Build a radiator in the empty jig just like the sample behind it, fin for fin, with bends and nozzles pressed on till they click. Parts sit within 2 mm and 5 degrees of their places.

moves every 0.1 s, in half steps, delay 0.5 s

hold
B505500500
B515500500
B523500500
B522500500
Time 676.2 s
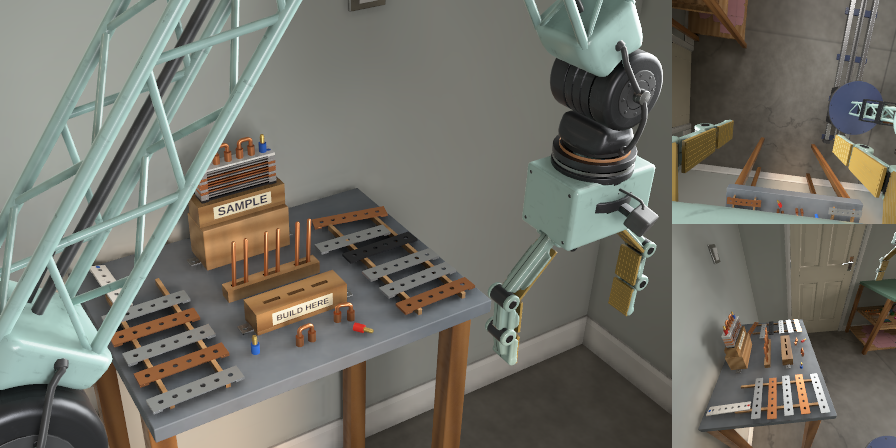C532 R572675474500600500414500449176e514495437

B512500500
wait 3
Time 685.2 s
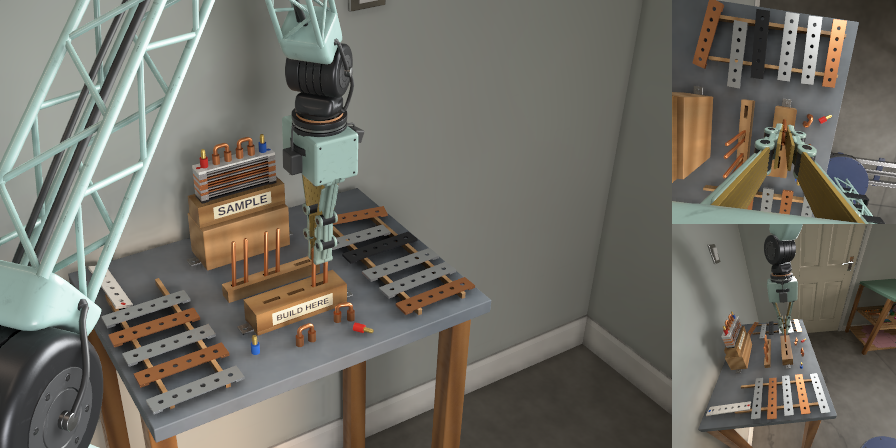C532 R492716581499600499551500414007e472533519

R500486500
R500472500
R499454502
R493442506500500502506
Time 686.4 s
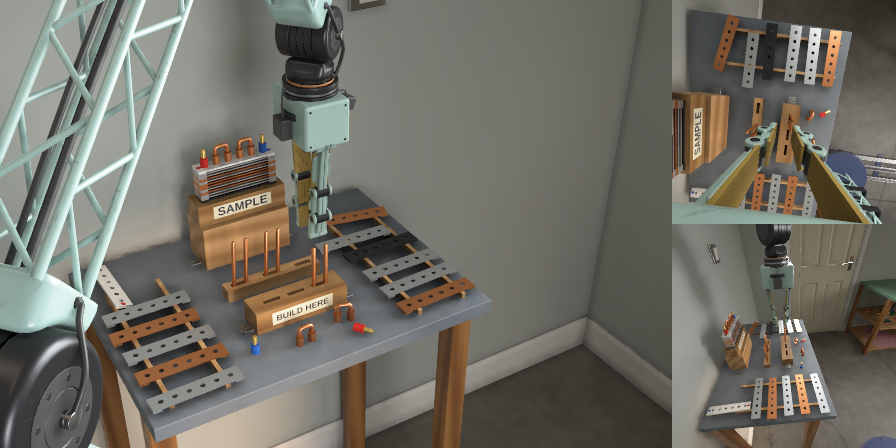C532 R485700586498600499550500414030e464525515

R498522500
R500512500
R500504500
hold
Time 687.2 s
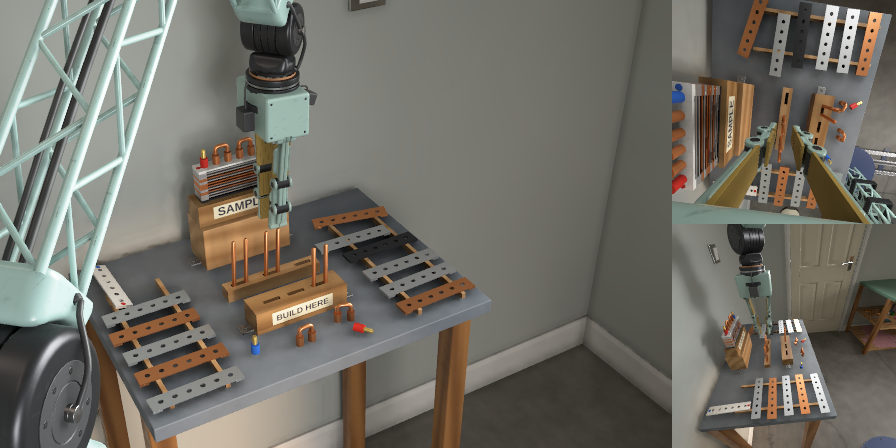C532 R470706597495600497551499414030e458534523

R500538498502500500500
R500542498
R498536499
R498528500
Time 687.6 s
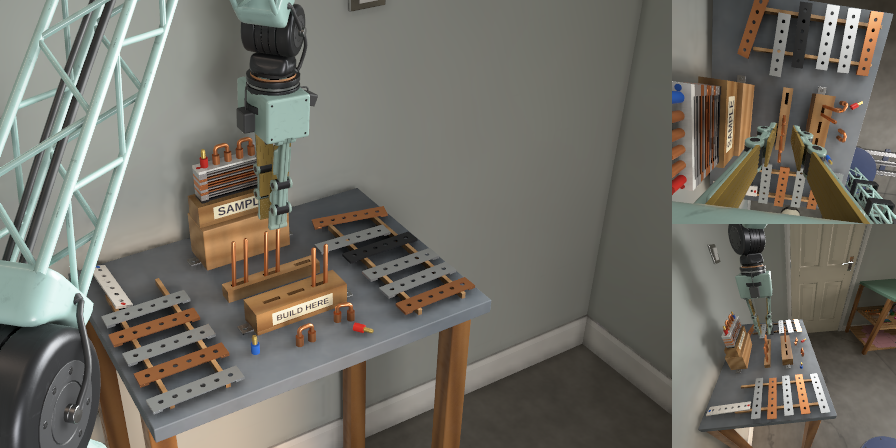C532 R470707597495600497551500414030e458534523

R500516498
R500510500
R500504500
hold
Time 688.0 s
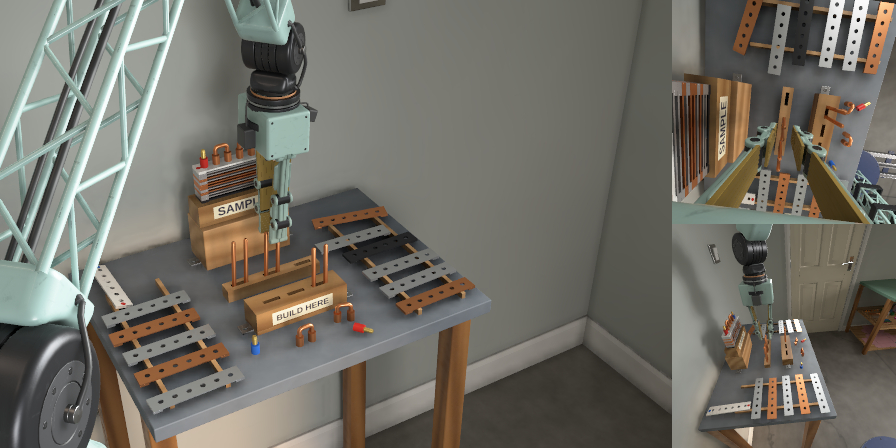C532 R470715597495600498551500414030e459539526

hold
R500500500500500500470
R500500500
hold
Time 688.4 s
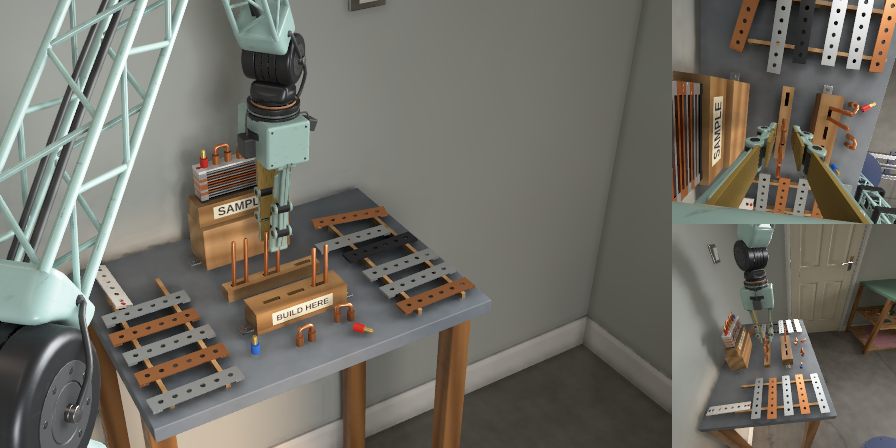C532 R470718597495600498551500414030e459541527

hold
hold
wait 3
R500496500
R500482500
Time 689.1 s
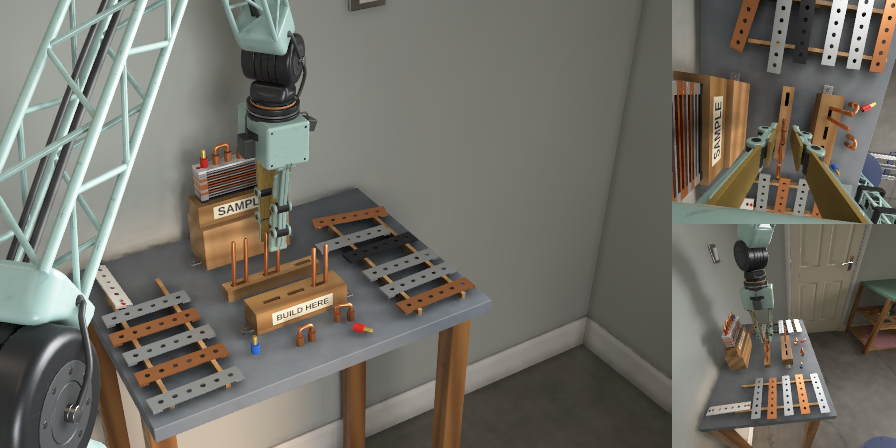C532 R470718597495600498551500414014e459541527

R500466500
R501450498
R506442490
R520442462500500498500
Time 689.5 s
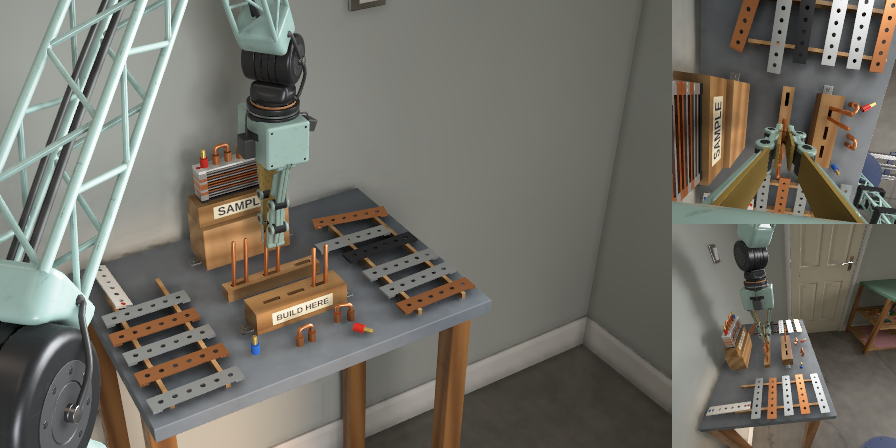C532 R470718597495600498551500414007e459540527

R534452434
R544468417501500498500
R546482417499500496500
R534502436
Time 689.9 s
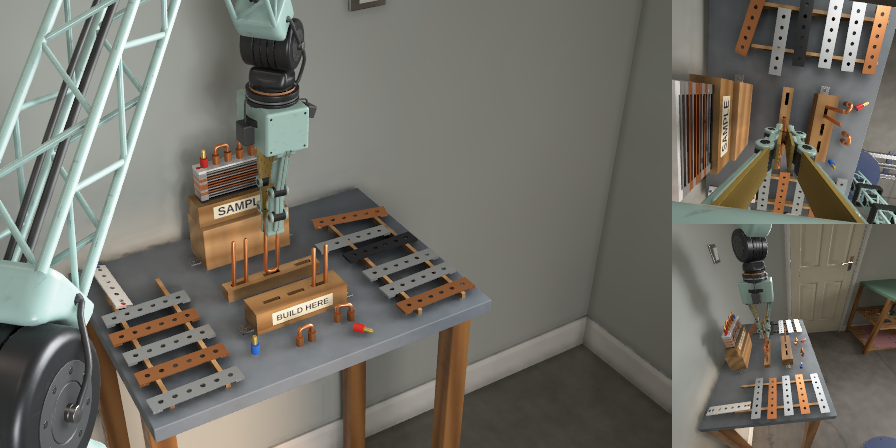C532 R470708596496600498551501414007e458533523

R519516460495500497500
R508520484
R501512498
R500506502500500498500
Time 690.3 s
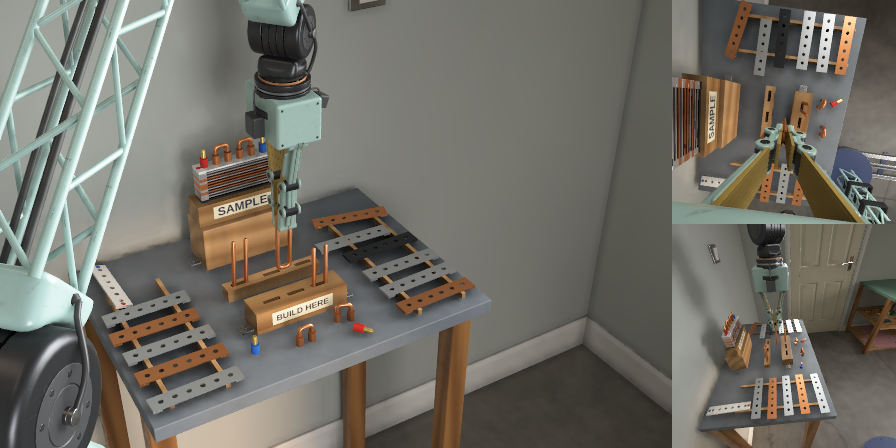C532 R479700580497600501551503414007e463521511

hold
R500500500
hold
hold
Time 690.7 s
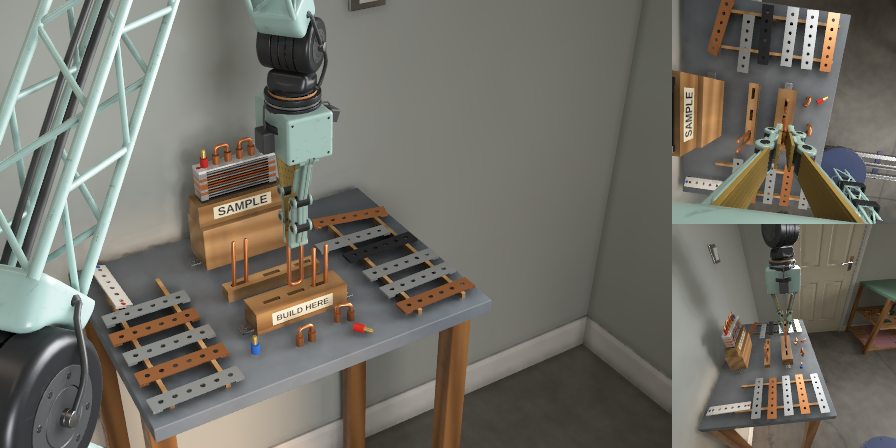C532 R482703575498600499551500414007e464521511

R500508500
R500518500
R502524501
R502528500
R500534500
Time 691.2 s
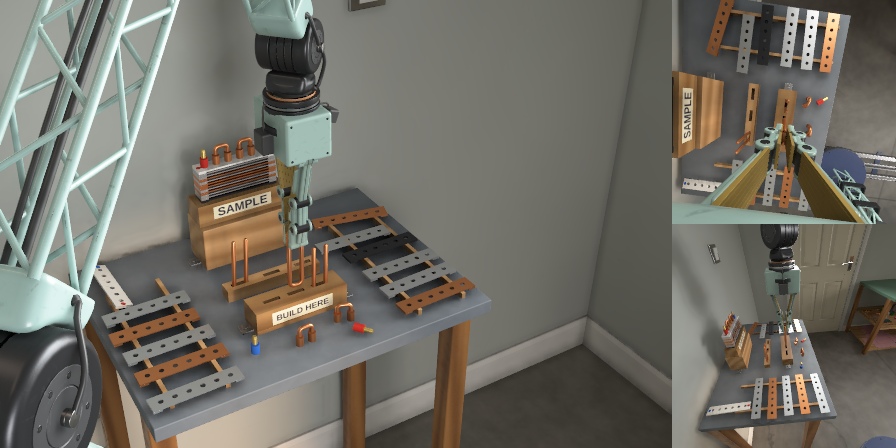C532 R482704575499600500551500414007e464521511

R500540500
R500534500
R500524500
R500510500
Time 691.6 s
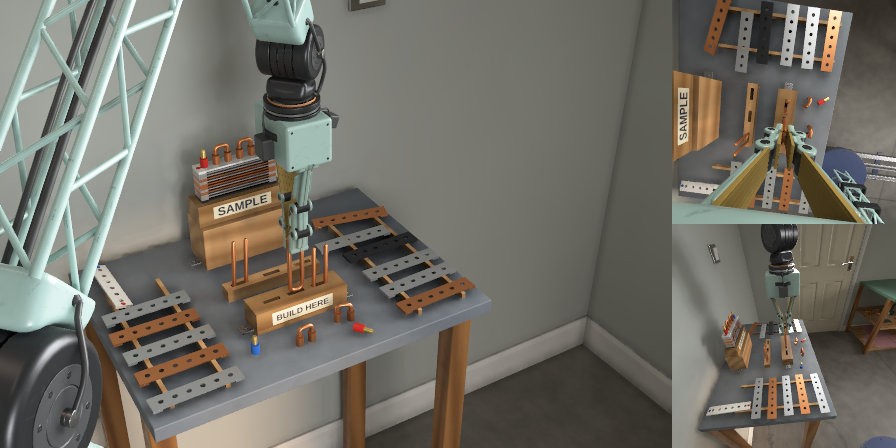C532 R482707575499600499551500414007e465525514

hold
hold
R500500500500500500517
hold
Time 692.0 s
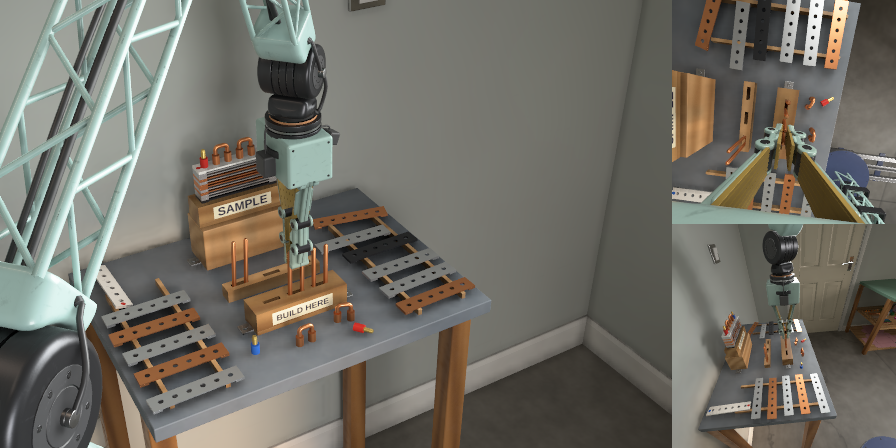C532 R482715575499600500551500414007e466529517

hold
hold
hold
hold
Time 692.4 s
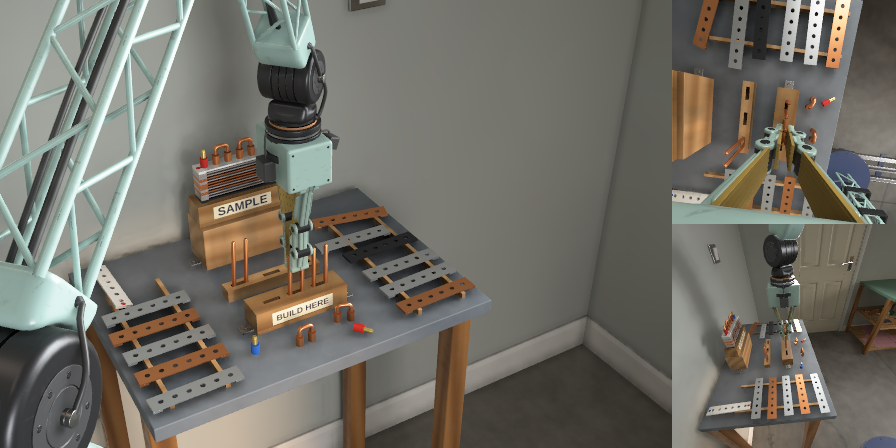C532 R482716575499600500551500414007e466529518

R500498500
R500486500
R500472500
R500452500
R495442503500500500506
R473442515498500500500
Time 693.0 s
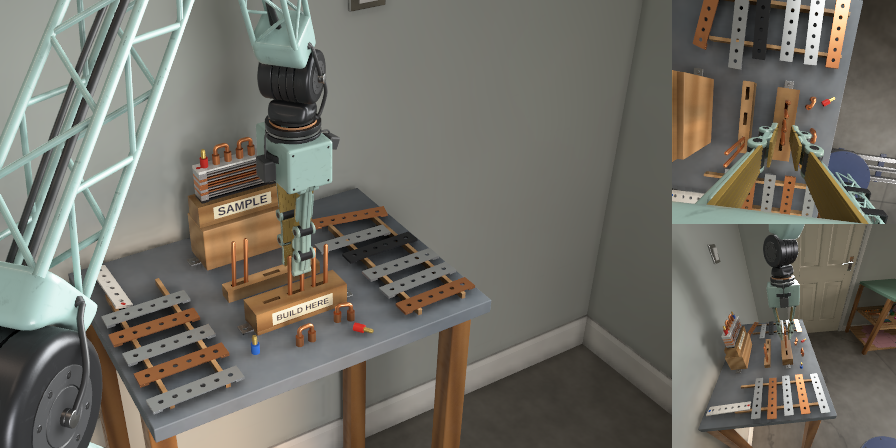C532 R482716575499600500551500414024e466529518

R449452529497500503500
R429474540
R419492546497500505500
R418512544
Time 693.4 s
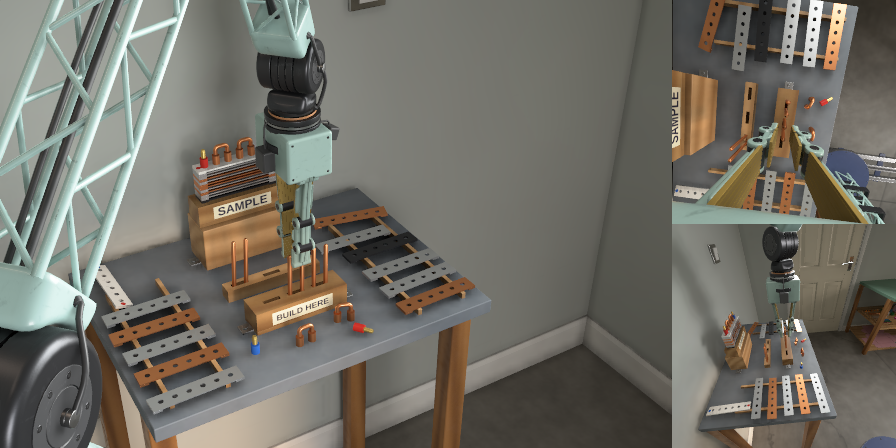C532 R482708575499600500551501414024e465523513

R429524540499500504500
R453528526
R477528514501500504500
R493520504
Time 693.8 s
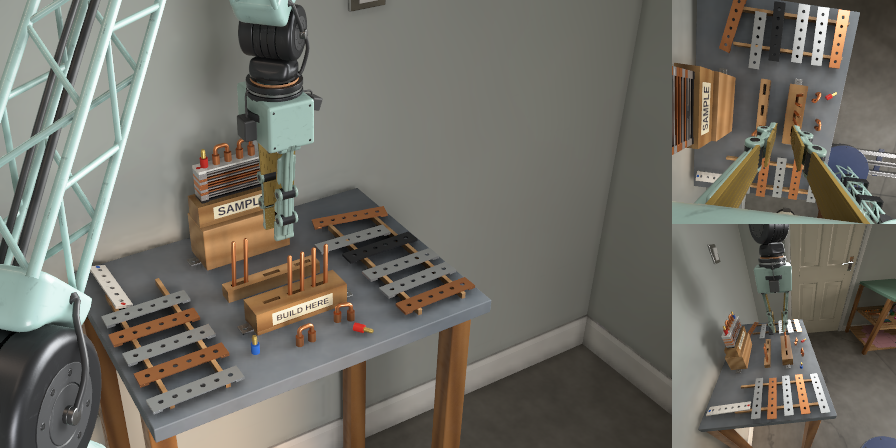C532 R470699581498600499551500414030e455521514

R498512500
hold
hold
hold
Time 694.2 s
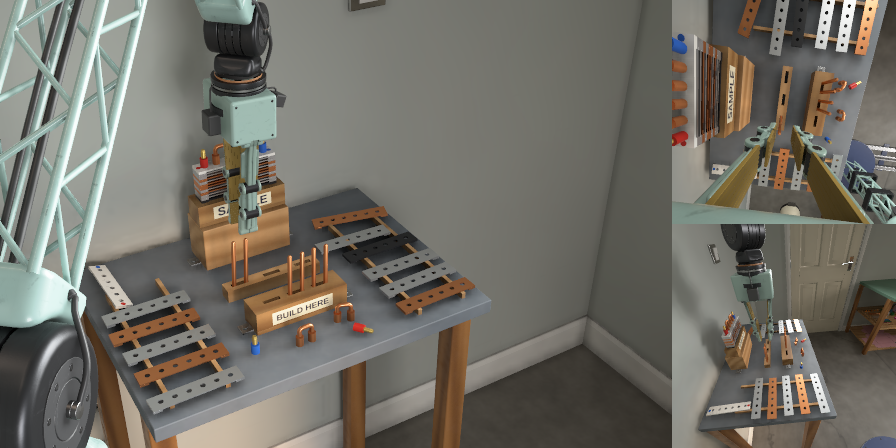C532 R457704589497600497551499414030e449527520

R500512500
R500526498
R498540499
R498542499
